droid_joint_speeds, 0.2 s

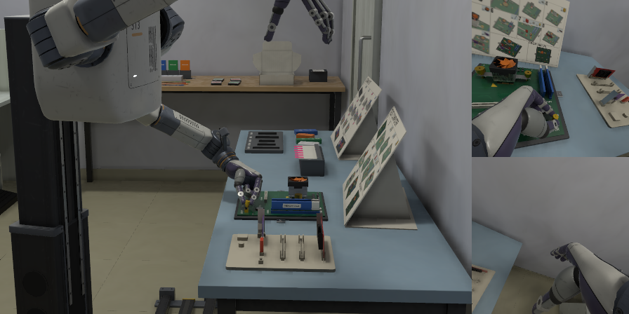R joints 112 18 -78 112 -100 102 -89, 451 16 1336, 0 0 -100, 100 0 0, 96, tips 15 -12 123, 21 106 124, 4 106 125, -13 107 122, -28 104 102. L joints -45 35 33 75 121 -60 -39, 213 502 843, 17 -74 -65, -94 -31 11, 1, tips 17 -34 125, 16 -56 127, 7 -44 66, -10 -42 59, -22 -41 53. Torso joints 845. Base. Camera 749 -1410 1431, -28 93 -23, 96 29 0

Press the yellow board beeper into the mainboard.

[0.00, 0.00, 0.00, 0.00, 0.00, 0.00, 0.00, 0.00, 0.000, 0.000, 0.000, 0.000, 0.000, 0.000, 0.000, 0.000, 0.000, 0.000, 0.000, 0.000, 0.000, 0.000, 0.000, 0.00, 0.00, 0.00, 0.01, 0.00, 0.01, 0.01, 1.00, 0.000, 0.000, 0.000, 0.000, 0.000, 0.000, 0.000, 0.000, 0.000, 0.000, 0.000, 0.000, 0.000, 0.000, 0.000, 0.000, 0.000, 0.000, 0.00]
